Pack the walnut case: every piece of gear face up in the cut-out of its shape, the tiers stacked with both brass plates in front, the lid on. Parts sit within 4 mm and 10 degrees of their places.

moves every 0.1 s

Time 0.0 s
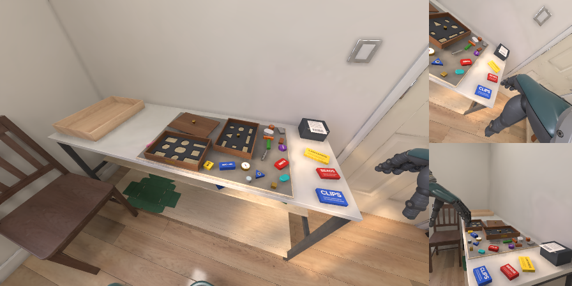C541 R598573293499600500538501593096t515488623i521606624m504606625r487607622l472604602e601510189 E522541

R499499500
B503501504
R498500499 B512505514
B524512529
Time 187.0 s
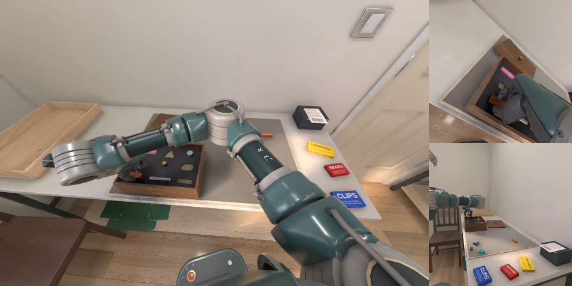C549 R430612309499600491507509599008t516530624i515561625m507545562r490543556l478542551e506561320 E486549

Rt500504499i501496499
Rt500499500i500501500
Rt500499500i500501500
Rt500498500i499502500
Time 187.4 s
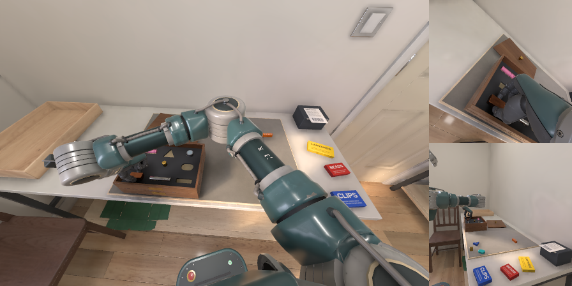C549 R430612310499600491507509599010t515529624i515563626m507545562r490543556l478542551e506560321 E486549

Rt500498500
Rt500497500i499503500
Rt500498500i500504500m500499504r500498503l501498502
Rt500499500r500499503l500499503
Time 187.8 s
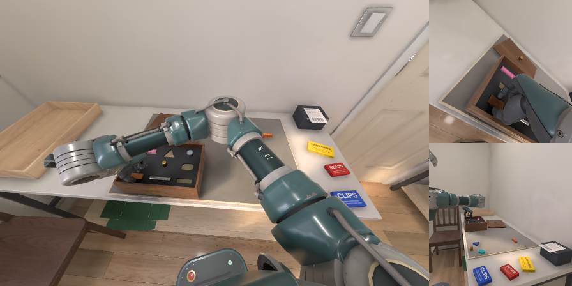C549 R430612310499600491507509599014t515526624i515565626m507545563r490543557l478542551e506560321 E486549

Rl501498505
Rm500500502r500500502
Rm500500502r500500502
Ri500501500l500500502
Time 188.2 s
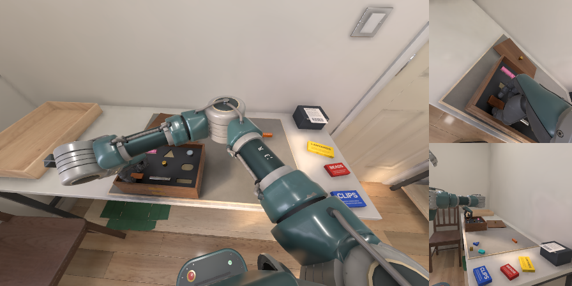C549 R430612310499600491507509599015t515526624i515567626m507544568r490542561l479540557e506560321 E486549

Rm500500502r500500502l500500501
Rm499500502
hold
Rm500500502r500499501
hold
R499499499
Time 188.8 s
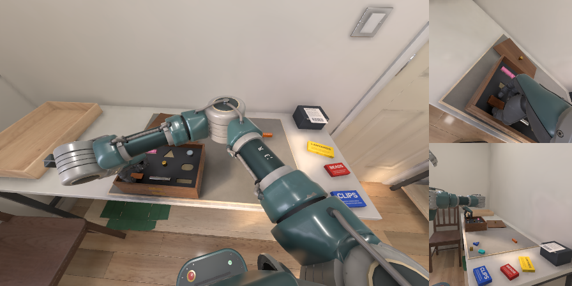C549 R430612310499600491507509599015t515526624i515568626m507544570r490541563l478540557e506560321 E486549

hold
Rm500500501r500500501
Rm499500502r500500502l500500501
hold
R500497499m500500502r500500502l500500502
R500493499m500500502
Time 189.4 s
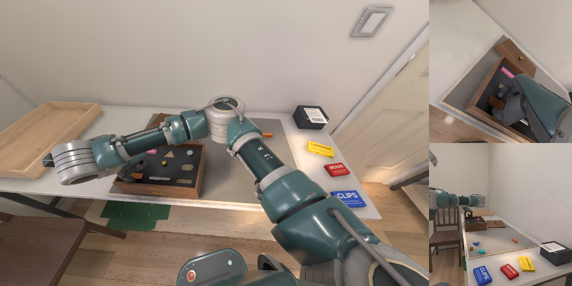C549 R430611310499600491507509599015t515526624i515568626m506544573r490541565l478540559e506560321 E486549

R500486499e500485501
R500478499l501499501e501471500
R505472506501498500500t500494500i500506500e509466502
R513470516501495501500r500499500e523464505
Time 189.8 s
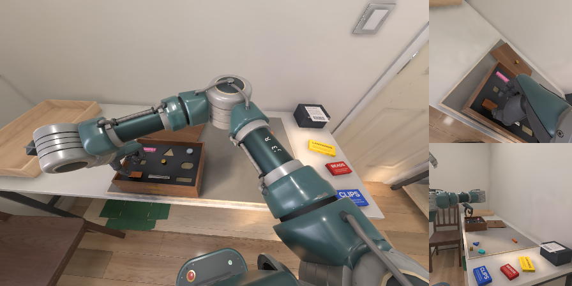C549 R431600312500600492505508600019t515523624i515571626m506544574r490541566l479539560e507548321 E486549

R523478529500492501500t500494500e537472509
R530493538500489501500e549490512
R534503544501488501500e555503512
R535506545501487501500e557514510
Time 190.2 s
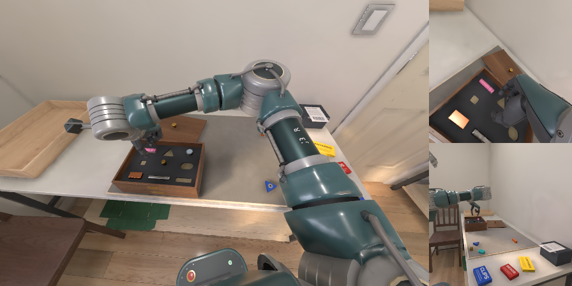C549 R442597326499600492492508599025t515519624i515574626m506544574r490540566l479539560e525542325 E486549

R535506544501487501500e556515506
R536506542502487501500
R538506540502487501500
R542506536502488501500
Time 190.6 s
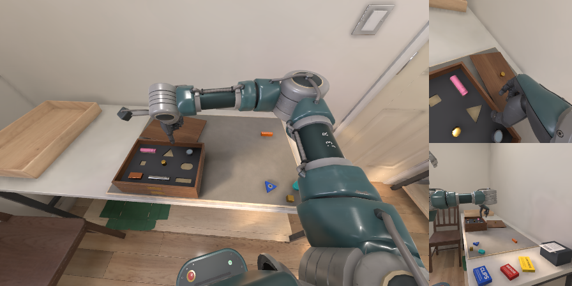C549 R457600344499600493472506596025t515519624i515574626m506544574r490540566l479539560e548547326 E486549

R546506529501488501500e555508489
R550506521501489500500e557504484
R553505511502490500500
R555505501502491500500
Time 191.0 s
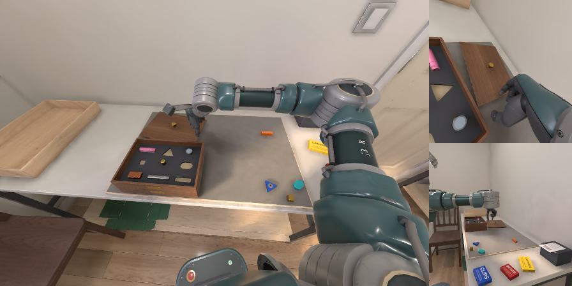C549 R478602354500600495457504590025t515519624i515574626m506544574r490540566l479539560e571549319 E486549

R555505492501493500500
R553504484500495500500
R551504477500496500500e549502462
R549504473501497500500
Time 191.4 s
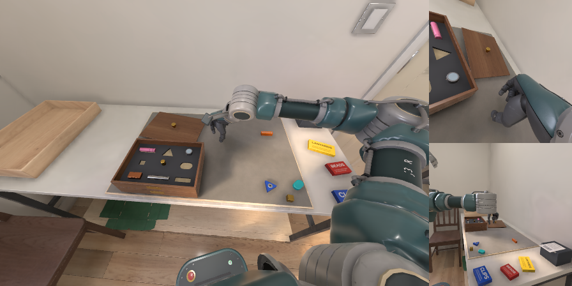C549 R503605347499600497449503586025t515519624i515574626m506544574r490540566l479539560e593552305 E486549

R549503471501497500500
R549503471500497500500
R548503471500498500500
R548504470500498500500
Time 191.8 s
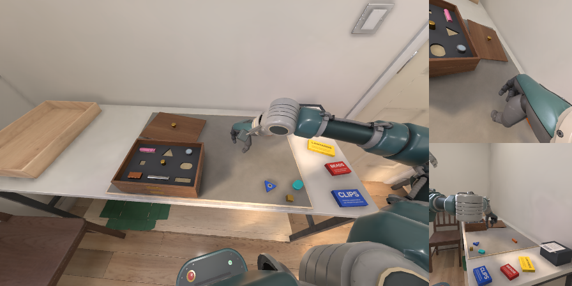C549 R521606337499600498446501584025t515519624i515574626m506544574r490540566l479539560e611554283 E486549

R548503470500497499500
R549503471500497499500
R549503471500498500500
R549504470500498500500
